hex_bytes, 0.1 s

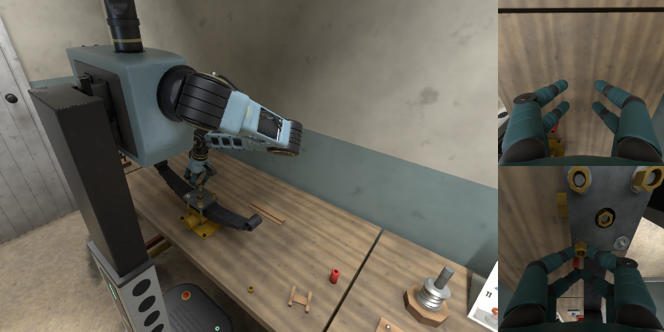R -194 584 822, -19 97 17, -67 0 -75, 10, tips 18 -13 130, 19 13 130, -19 5 127, -19 -5 127. L -384 581 1156, 1 100 0, 67 0 74, 36, tips 19 26 131, 19 -26 131, -19 -26 131, -19 25 131. Base. Camera 740, 1 52 85, 100 -2 0

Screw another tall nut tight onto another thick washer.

7FE7FA7FA800800800FFF7FE79683D7FA8A089380087885F80078E85F800800800800800800AD2800800800800800800800800800800800800800800800
